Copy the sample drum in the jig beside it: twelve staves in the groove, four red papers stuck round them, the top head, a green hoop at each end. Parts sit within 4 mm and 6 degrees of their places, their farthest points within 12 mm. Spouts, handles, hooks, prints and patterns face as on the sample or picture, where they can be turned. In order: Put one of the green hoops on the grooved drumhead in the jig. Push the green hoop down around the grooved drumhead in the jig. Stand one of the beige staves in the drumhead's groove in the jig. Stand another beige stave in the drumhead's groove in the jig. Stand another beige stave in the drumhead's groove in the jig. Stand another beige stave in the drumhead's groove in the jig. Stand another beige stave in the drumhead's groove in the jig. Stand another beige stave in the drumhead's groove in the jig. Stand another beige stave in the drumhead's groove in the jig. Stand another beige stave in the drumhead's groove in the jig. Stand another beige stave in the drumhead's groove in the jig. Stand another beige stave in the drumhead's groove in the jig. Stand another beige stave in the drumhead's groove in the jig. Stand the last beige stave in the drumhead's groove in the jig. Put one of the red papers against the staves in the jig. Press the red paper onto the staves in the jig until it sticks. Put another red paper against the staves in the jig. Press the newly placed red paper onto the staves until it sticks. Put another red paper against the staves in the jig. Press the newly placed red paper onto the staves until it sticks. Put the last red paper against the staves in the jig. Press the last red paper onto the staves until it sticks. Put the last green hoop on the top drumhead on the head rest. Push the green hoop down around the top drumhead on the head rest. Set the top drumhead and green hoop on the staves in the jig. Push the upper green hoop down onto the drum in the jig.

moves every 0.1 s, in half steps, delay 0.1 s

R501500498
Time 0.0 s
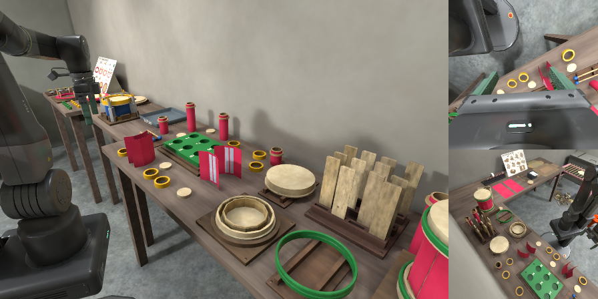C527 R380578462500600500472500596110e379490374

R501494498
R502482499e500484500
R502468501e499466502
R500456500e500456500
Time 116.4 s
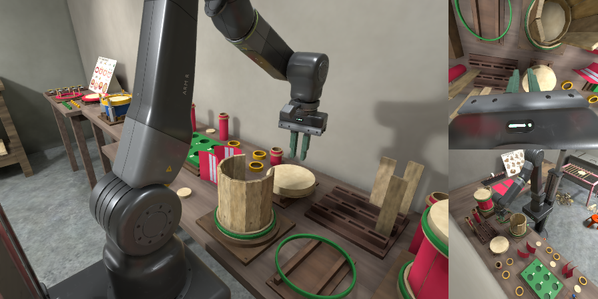C527 R551588401499600501414499552017e486473362

R620500457499430498500
R622500460499430498500
R620500459500432500500
R618500459500432500500
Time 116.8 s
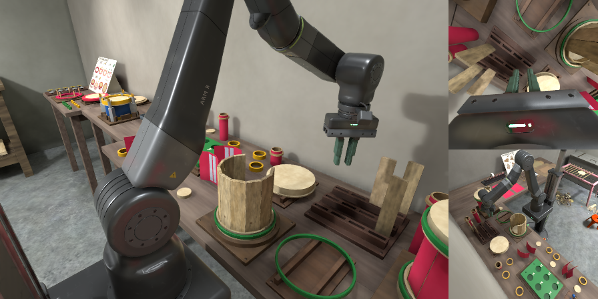C527 R577588392499600500400499502017e502479363

R615500460501434498500
R606500464499438498500
R583500470499450498500
R558500479501464498500
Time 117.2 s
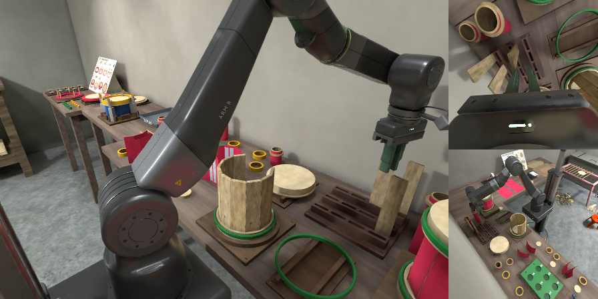C527 R602588384499600500410499456017e519489363

R528498489501480498500
hold
hold
hold
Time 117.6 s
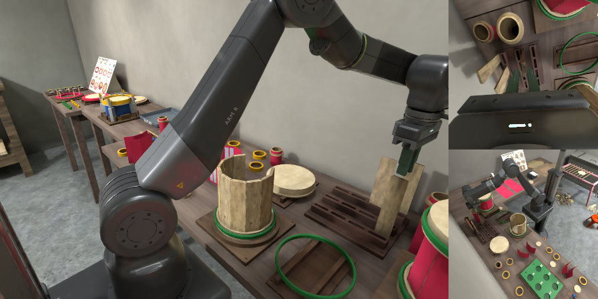C527 R607588382500600500416500445017e524493363

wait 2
R496498501
hold
R496498501
hold
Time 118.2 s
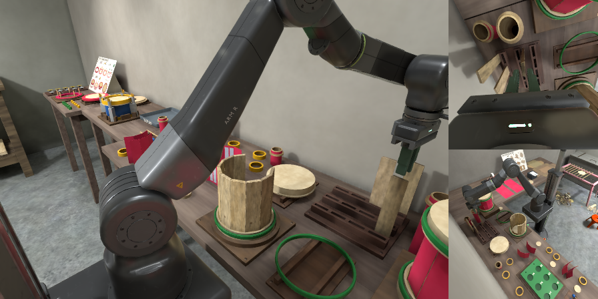C527 R607588382500600500416500445017e524492363

hold
hold
R498520499
R498542499
R498546499
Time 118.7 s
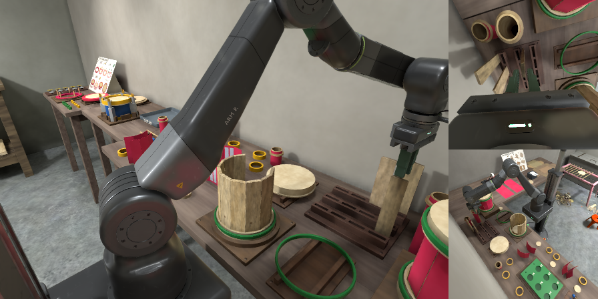C527 R607592382500600500416500445017e524493363

R496536499500498500500
R496520499
hold
R498498501
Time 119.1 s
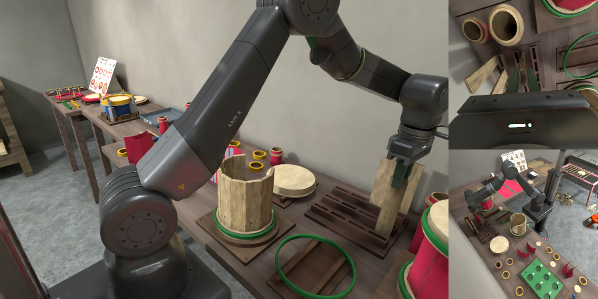C527 R607598382500600500417500445017e527496364

hold
R498498499500500500483
R498498499
hold
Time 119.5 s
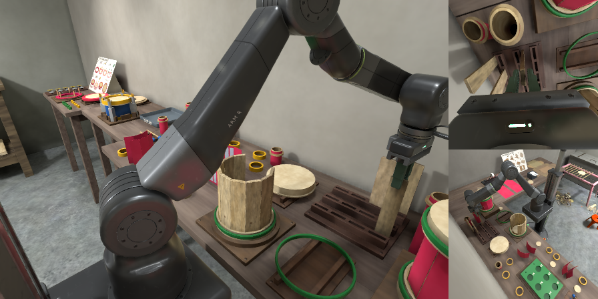C527 R607598382500600500417500445015e527496364

hold
R498496499
R498488499
R498476499
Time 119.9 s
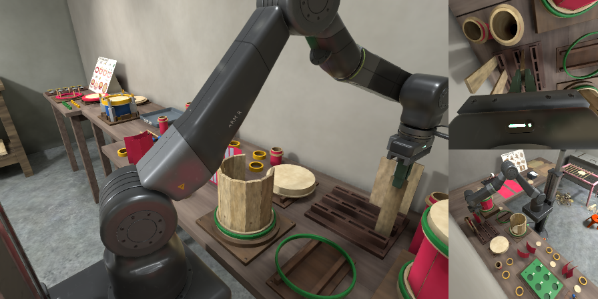C527 R607598382500600500417500445007e527496364

R496452501
R494432500500502500500
R484422506500512500500
R468426512500524500500
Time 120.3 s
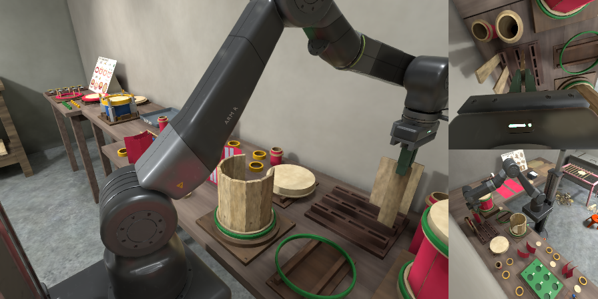C527 R607587382500600500416500446007e524493363

R442452521500544500500
R420480531500564500500
R404498539500578500500
R394506543500584500500
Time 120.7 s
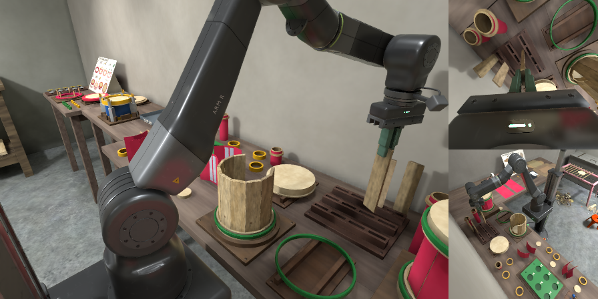C527 R593579388500600500402500482007e513485362

R390508542500588500500
R390510542501588502500
R390510542501588502500
R392510542500590500500
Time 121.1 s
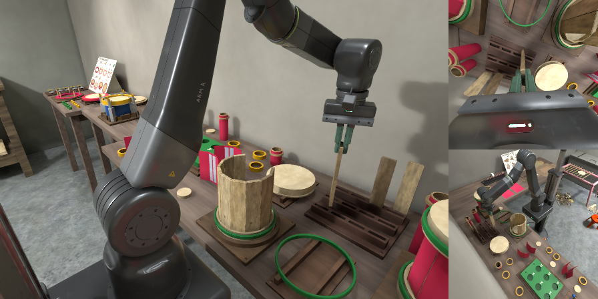C527 R570581397500600500411500545007e499477362

R392508542500590500500
R392508542502588501500
R392510542502588501500
R393510540499590502500
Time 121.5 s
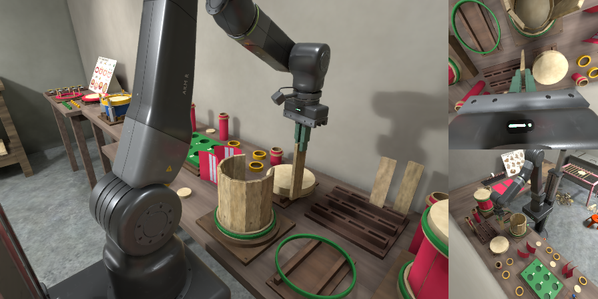C527 R547583407500600500458500591007e486473362

R395508539499586502500
R402508537502580501500
R423506530502564501500
R446504520501546502500
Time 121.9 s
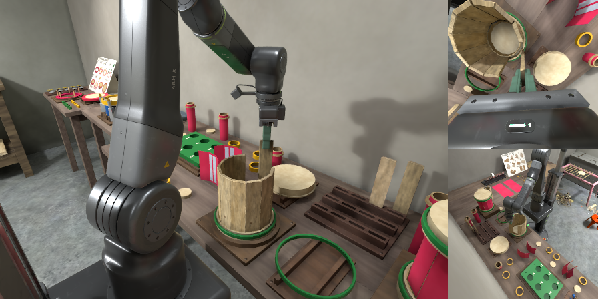C527 R525586415500600500518500598007e476471361

R474502511501526502500
R491500502
hold
hold
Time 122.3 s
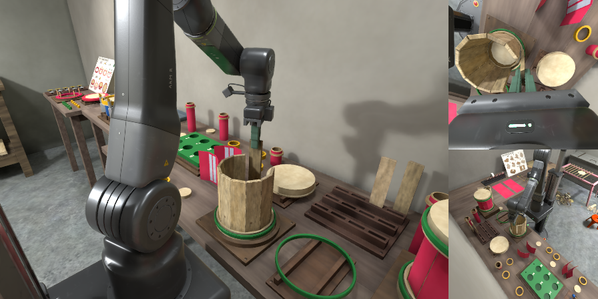C527 R520586417499600500533500594007e473470361

hold
hold
hold
R503500497
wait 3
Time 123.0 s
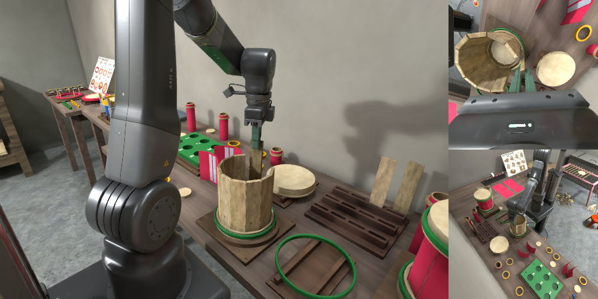C527 R520586417499600500533500594007e473470361

R490502493499500498500
R481508486
R483512487
R490514493500498500500
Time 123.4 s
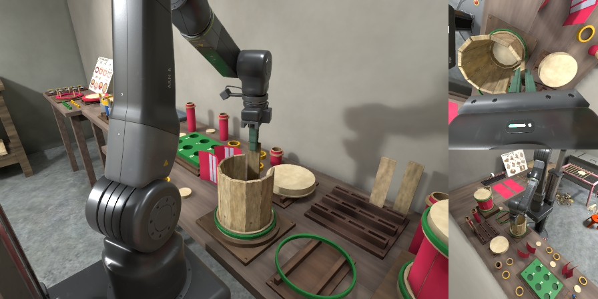C527 R518587415500600500533500594007e472470360

R495524496
R499534498
R501536498
R501532498
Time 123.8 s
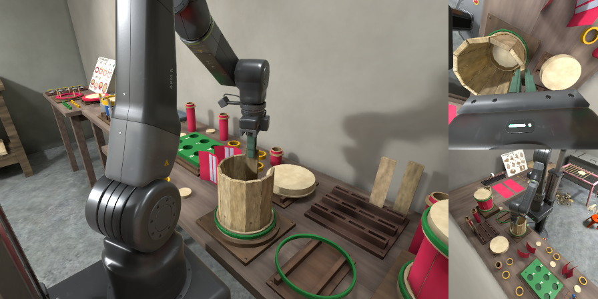C527 R517594415500600499532501595007e473471363

R499518498
R499504498
hold
hold
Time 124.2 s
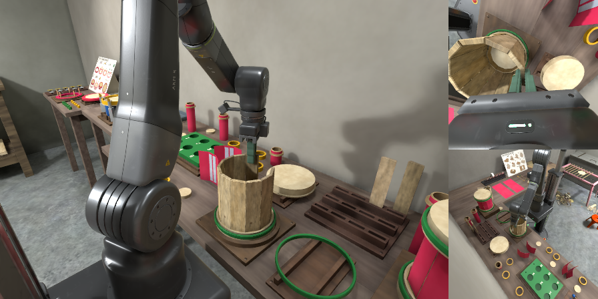C527 R517597415500600499532500595007e475472366

R500500500500500500510
hold
hold
R499498498
hold
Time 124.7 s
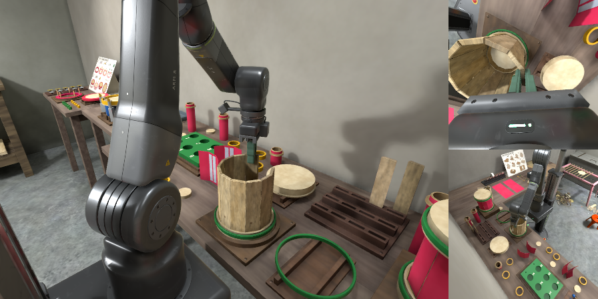C527 R517597415500600499532501595017e475472366

hold
R501498498
R501492498
R501484498
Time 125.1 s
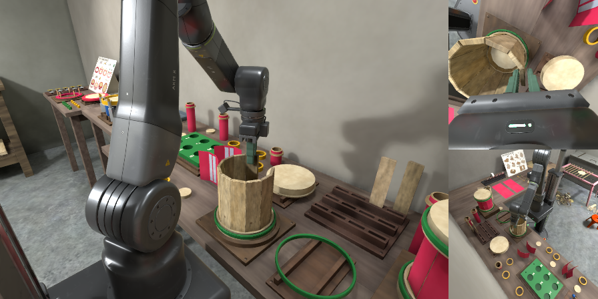C527 R517597415500600499532501595017e475472366

R499474498
R502466499
R517462499500504500500
R540468497500508500500
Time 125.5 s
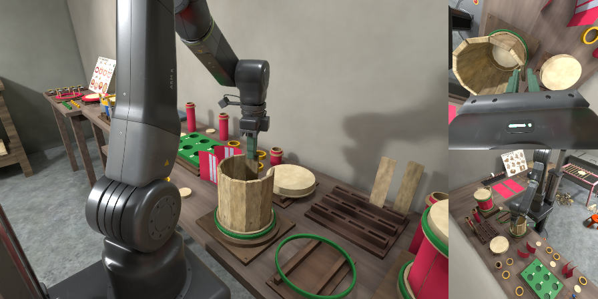C527 R517592415500600499532500595017e473471362

R576482495500512500500
R609494491500516500500
R627500490500520500500
R634502488501520498500
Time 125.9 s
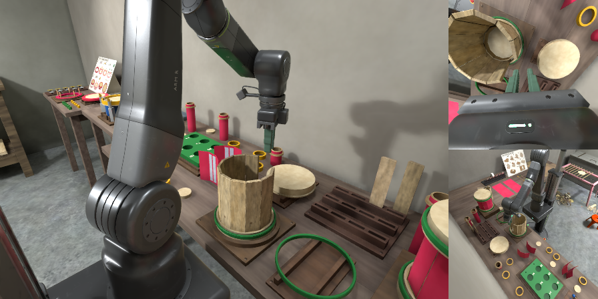C527 R533587414500600499540501591017e479472364

R634502488501520498500
R634500490501522498500
R636500491500522500500
R636500489500520500500
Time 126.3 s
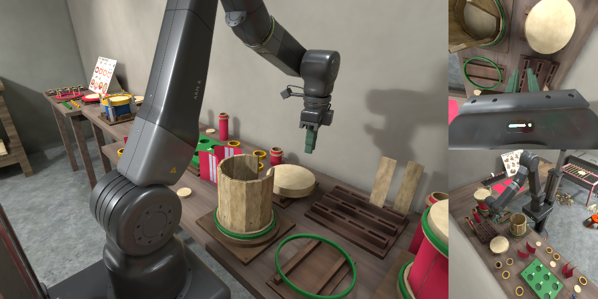C527 R562588412500600500554500584017e496479370

R634500488501520498500
R632500490501522498500
R629500491501520498500
R623500491499518498500
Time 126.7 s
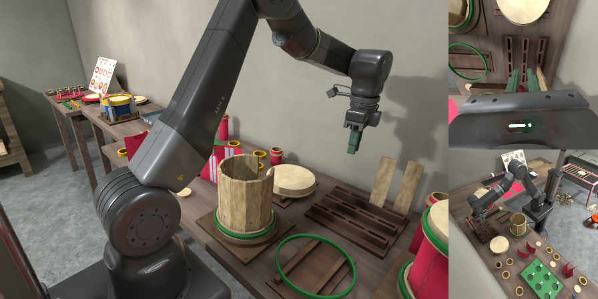C527 R592588410499600500567500574017e515491374

R598498492499516498500
R566498494501512498500
R532498497
hold
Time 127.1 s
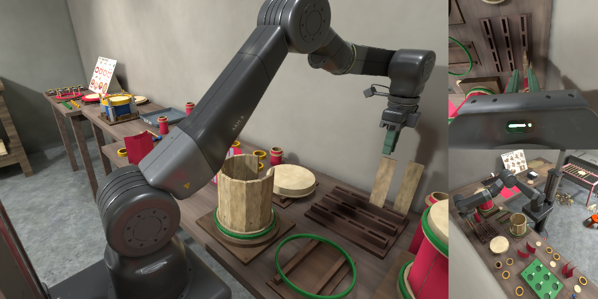C527 R614588408500600500575501566017e530505377

R498498501
hold
hold
hold
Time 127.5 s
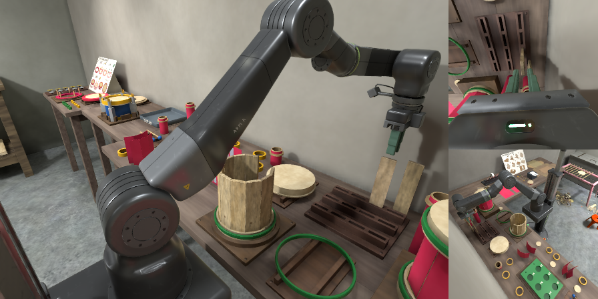C527 R615588408500600500576500565017e531506377

R496498501
hold
R496496501
hold
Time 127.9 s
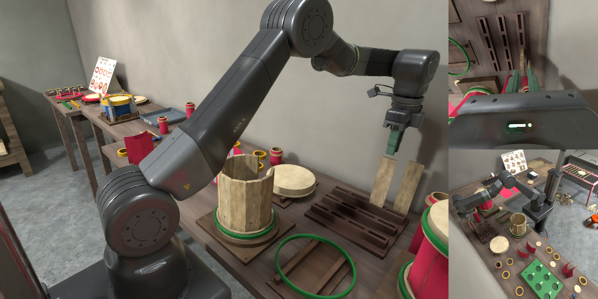C527 R615588408500600500576500566017e531505377

hold
hold
R497522497
R497544497
R497550497500498500500
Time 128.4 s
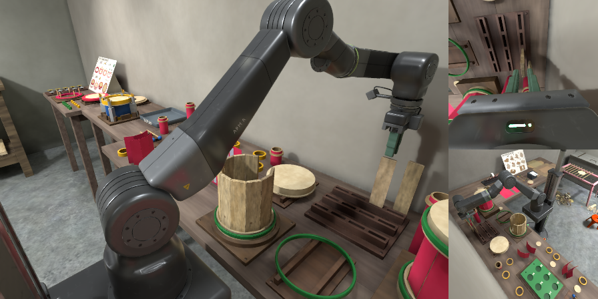C527 R615591408500600500576500566017e531506377

R496538499
R496522499
hold
hold
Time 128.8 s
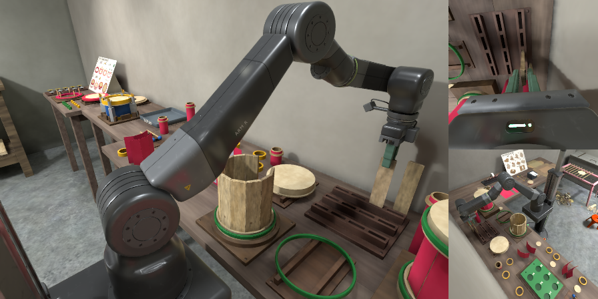C527 R615599408500600500575500566017e532508378

hold
hold
R498498499500500500483
hold
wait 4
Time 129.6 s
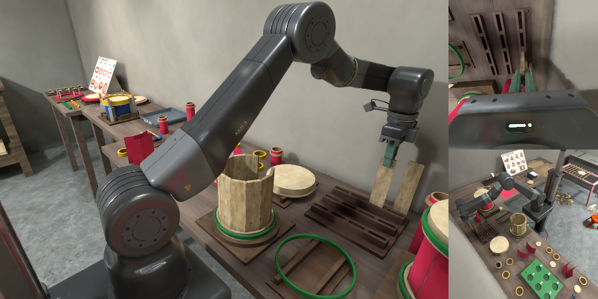C527 R615599408500600500575500566007e533508378

R498496499
R498488499
R498476499
R494452500500496500500
R485432500500488500500
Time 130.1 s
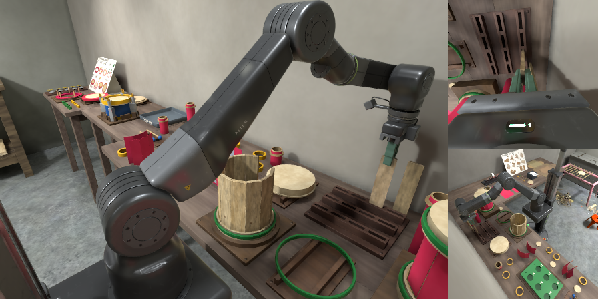C527 R615596408500600500575500566007e532507378

R465424500500466500500
R442430500500444500500
R425454501500426500500
R416480501499416502500
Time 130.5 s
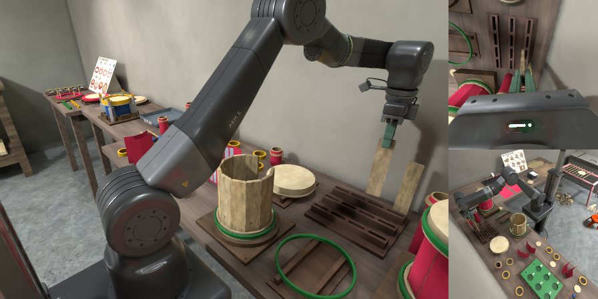C527 R608582408500600500557500582007e524498375

R414498503499410502500
R412504502500410500500
R412506502500410500500
R413506500500410500500
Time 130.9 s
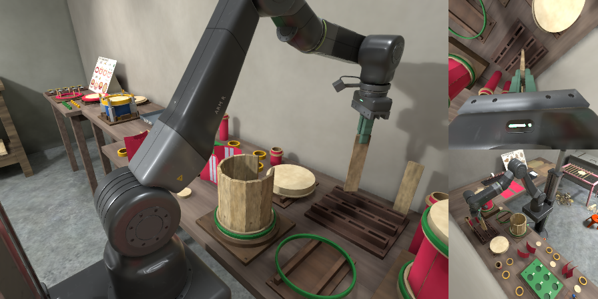C527 R590580409500600500494500600007e511487372

R413508500499410502500
R412508502499410502500
R415508501500412500500
R413508500500412500500
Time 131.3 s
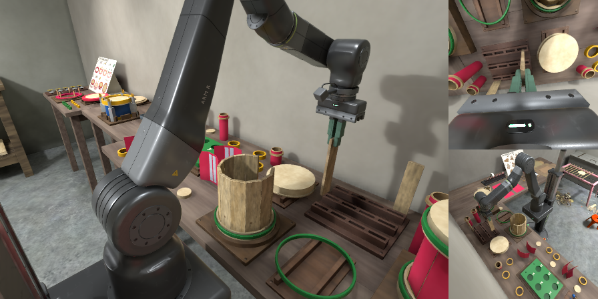C527 R571582409500600500433500574007e499480369

R413508500500410500500
R414508503500410500500
R415506501500410500500
R413506500499410502500
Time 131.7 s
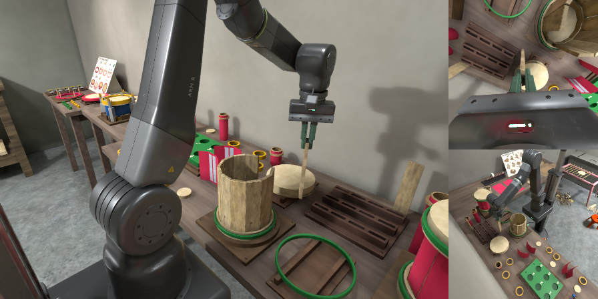C527 R552584410500600500401500516007e488475365

R415508499499414502500
R423508501500420500500
R437506501500434500500
R454502500500452500500
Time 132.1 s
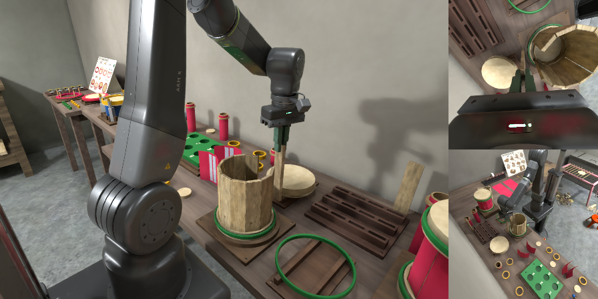C527 R534586410500600500412500453007e479471361

R476502497499474502500
R492500498
hold
hold
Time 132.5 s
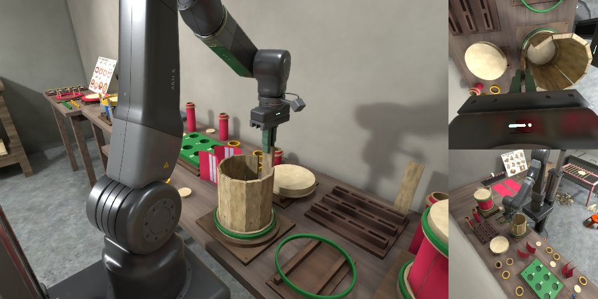C527 R528587410500600500425500434007e476470360

hold
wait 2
R501498496
hold
hold
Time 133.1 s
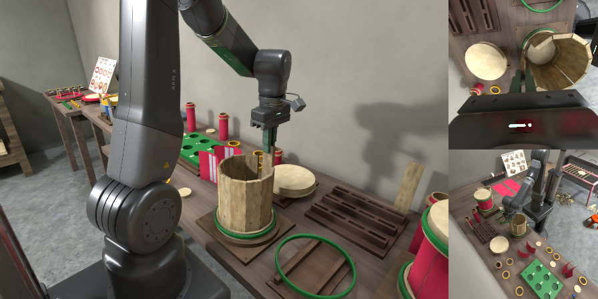C527 R529586410500600500425499434007e476470360

R498500499
hold
R492502498
R482506497502500499500
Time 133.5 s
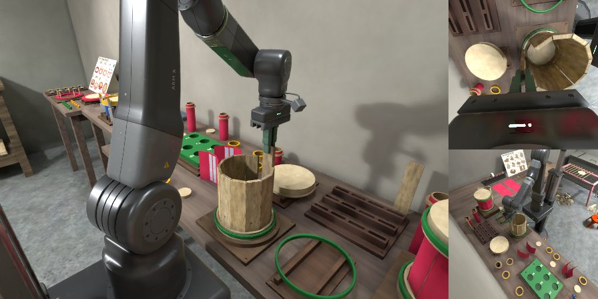C527 R528587410500600500425499434007e476470360

R478508498
R484512498502500501500
R492520498
R498530499
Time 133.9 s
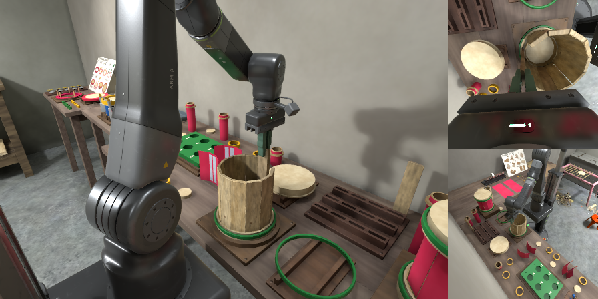C527 R525589409500600501424500434007e475470359

R500534500
R500534500
R498526499
hold
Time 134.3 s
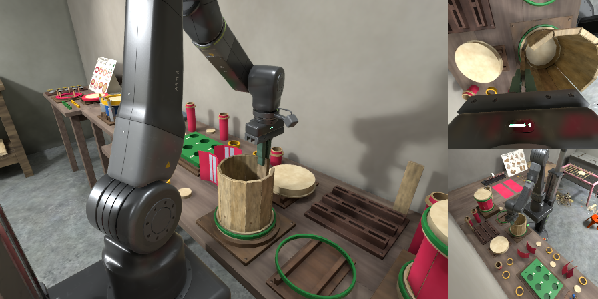C527 R525596409500600501424500435007e478472364

hold
R501500498
hold
R501500498500500500510
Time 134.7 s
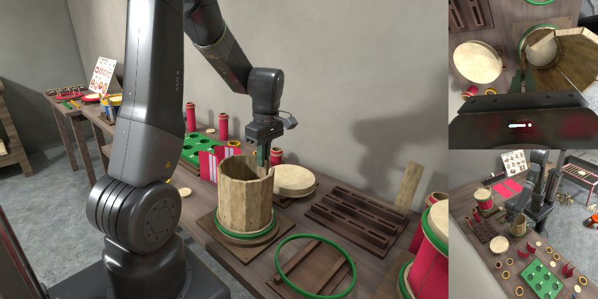C527 R525597410500600501424500435007e478472364

hold
hold
hold
hold
hold
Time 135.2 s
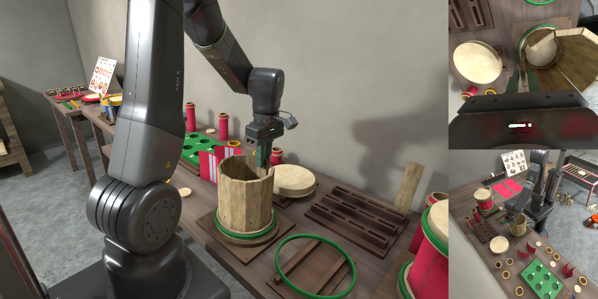C527 R525597409499600501424500434017e478472364

R498496499
R498490499
R499478498
R501468498
